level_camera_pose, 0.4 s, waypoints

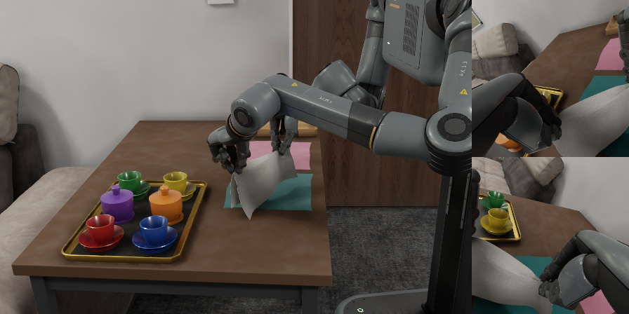R 83 465 1175, -22 97 -7, -68 -10 73, 0, tips 17 33 123, 24 48 124, 6 46 122, -14 43 56. L -22 465 1074, 7 97 22, 68 11 -72, 0, tips 17 -34 122, 23 -46 123, 6 -47 122, -14 -43 56. Base. Camera 584, -2 38 92, 100 4 0
R521616544478597493432490573000t500500500i500500500m500500500r500500500 L495616518507597522568511428000t500500500i500500500m500500500r500500500 B500500500

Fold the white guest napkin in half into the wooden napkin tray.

Rt503525490i499487494m500492496r500499500 L494616518507597522568511427001t501493498i500504498m500501499 B500500363
